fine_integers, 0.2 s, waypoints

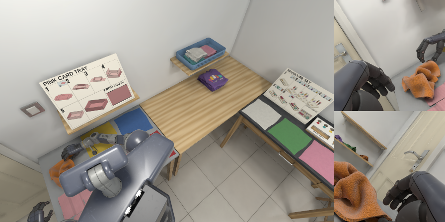R 605 0 43, 33 64 -70, 32 62 72, 22, tips 15 30 124, 21 66 125, 4 67 125, -12 64 122, -28 67 109. L 423 253 120, 42 -41 -81, -73 37 -57, 35, tips 15 -22 124, 21 -72 125, 4 -72 125, -13 -73 122, -28 -75 109. Base. Camera -186 19 1225, 28 -51 -81, -86 -50 2
60482,7,4330,6427,26590,11215,2166,1536,2956,12414,2113,6571,12520,434,6672,12511,-1234,6448,12182,-2761,6655,10887,42250,25323,12019,-14101,24595,-8936,3532,1462,-2155,12424,2116,-7156,12549,373,-7218,12532,-1285,-7255,12153,-2780,-7474,10944,0,0,0

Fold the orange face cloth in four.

60319,-211,4173,6427,26588,11224,1286,1535,3344,12454,2114,6164,12477,424,6208,12556,-1233,5984,12170,-2761,6247,10890,42254,25312,12016,-14107,24602,-8928,3548,1471,-2132,12426,2113,-7162,12547,376,-7224,12528,-1283,-7261,12150,-2700,-7465,10942,-7,1,0
